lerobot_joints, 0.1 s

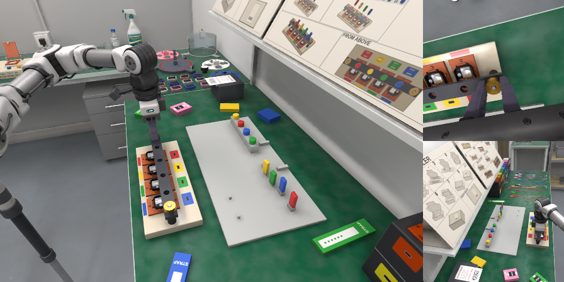R joints -76 94 77 124 79 98 131, 617 89 73, 0 0 -100, 1 100 0, 23. Torso joints 572. Base. Camera 601 -566 506, 23 77 -59, 95 -30 -2
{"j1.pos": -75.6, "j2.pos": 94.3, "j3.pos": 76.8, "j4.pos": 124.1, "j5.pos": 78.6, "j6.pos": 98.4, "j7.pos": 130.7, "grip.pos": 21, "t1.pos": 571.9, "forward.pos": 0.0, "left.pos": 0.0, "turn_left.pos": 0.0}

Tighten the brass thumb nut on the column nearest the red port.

{"j1.pos": -75.6, "j2.pos": 94.3, "j3.pos": 76.8, "j4.pos": 123.9, "j5.pos": 78.7, "j6.pos": 98.4, "j7.pos": 131.2, "grip.pos": 34, "t1.pos": 571.9, "forward.pos": 0.0, "left.pos": 0.0, "turn_left.pos": 0.0}
